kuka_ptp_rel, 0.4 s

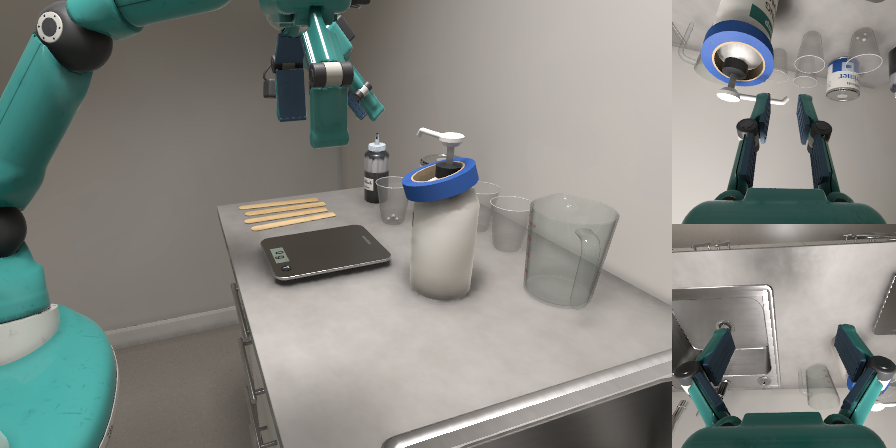R joints -14 25 44 -21 114 6, 474 -246 324, 0 0 -100, 0 100 0, 96. L joints -31 36 56 -38 65 43, 647 48 290, 63 1 -78, -14 98 -10, 27. Torso joints 514. Camera 380 -589 396, 29 87 -40, 94 -33 -2

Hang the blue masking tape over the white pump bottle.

L: PTP_REL {A1 -0.24, A2 -3.79, A3 3.54, A4 -0.02, A5 0.34, A6 0.04}
